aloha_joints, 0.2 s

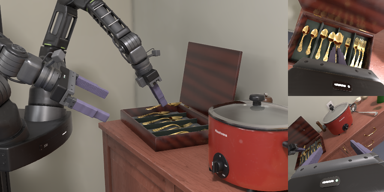R joints 9 -21 -18 138 52 36 96, 461 -254 226, 73 45 -51, 34 -89 -30, 110. L joints -26 11 -15 123 122 -45 89, 509 236 117, 37 29 -88, 63 -78 1, 6. Torso joints 539. Camera 877 -1301 498, -27 94 -22, 96 27 -3
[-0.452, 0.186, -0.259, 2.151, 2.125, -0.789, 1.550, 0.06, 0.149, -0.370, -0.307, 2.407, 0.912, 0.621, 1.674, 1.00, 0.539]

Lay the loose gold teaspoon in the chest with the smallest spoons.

[-0.405, 0.058, -0.302, 2.259, 2.060, -0.755, 1.507, 0.00, 0.149, -0.371, -0.306, 2.408, 0.912, 0.619, 1.675, 1.00, 0.539]
